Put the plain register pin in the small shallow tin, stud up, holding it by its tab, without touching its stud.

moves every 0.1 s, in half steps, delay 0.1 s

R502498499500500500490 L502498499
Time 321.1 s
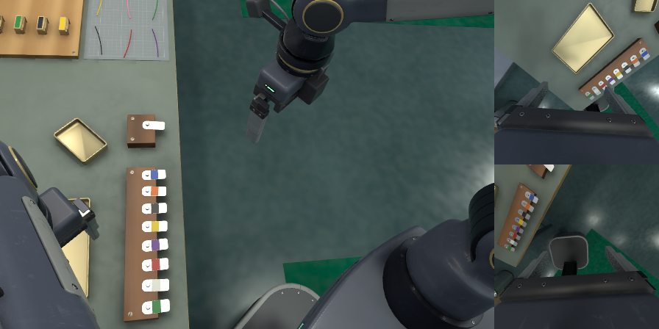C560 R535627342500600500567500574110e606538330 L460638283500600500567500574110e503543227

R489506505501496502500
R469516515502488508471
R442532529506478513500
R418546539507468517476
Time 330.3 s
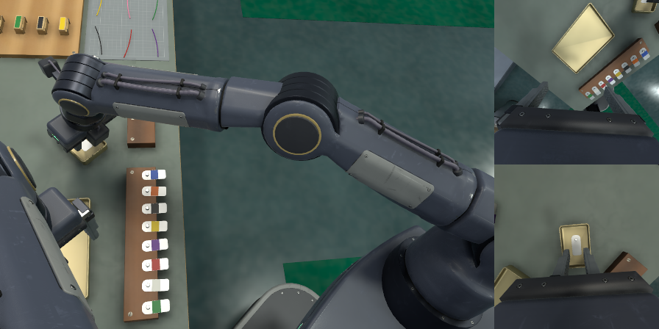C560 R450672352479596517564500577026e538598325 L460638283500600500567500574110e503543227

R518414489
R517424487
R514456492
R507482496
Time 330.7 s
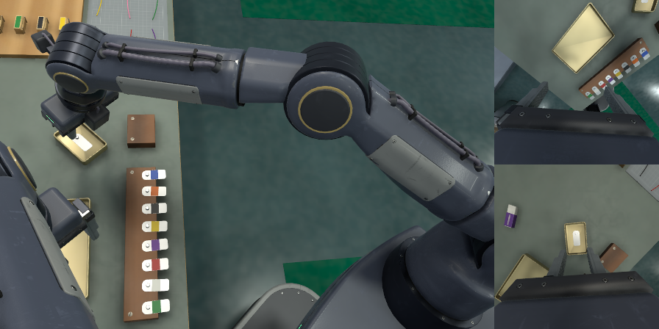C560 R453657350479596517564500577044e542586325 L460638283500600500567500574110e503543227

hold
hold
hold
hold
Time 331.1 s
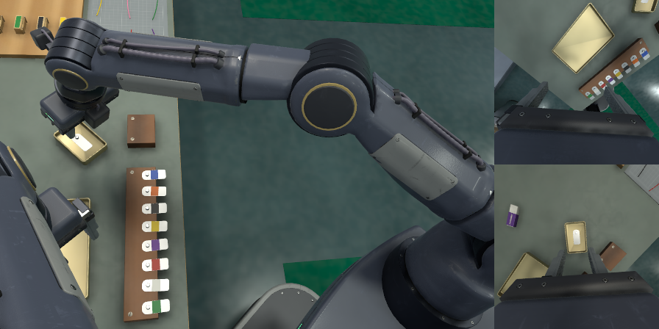C560 R453657350479596517564500577044e542586325 L460638283500600500567500574110e503543227

hold
hold
hold
hold
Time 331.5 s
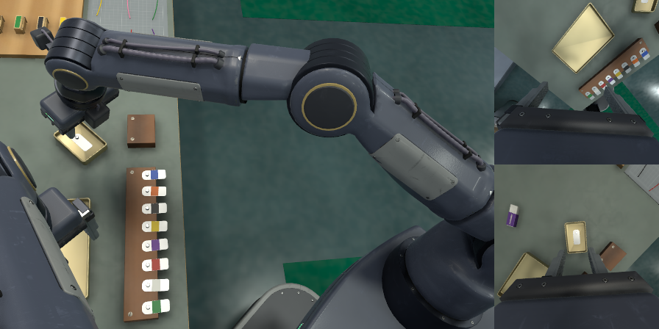C560 R453657350479596517564500577044e542586325 L460638283500600500567500574110e503543227

hold
hold
hold
hold
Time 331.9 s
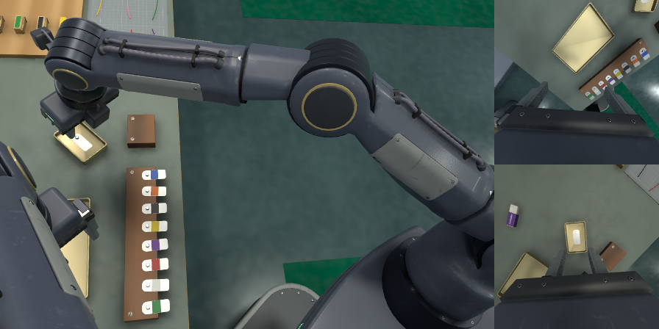C560 R453657350479596517564500577044e542586325 L460638283500600500567500574110e503543227

done
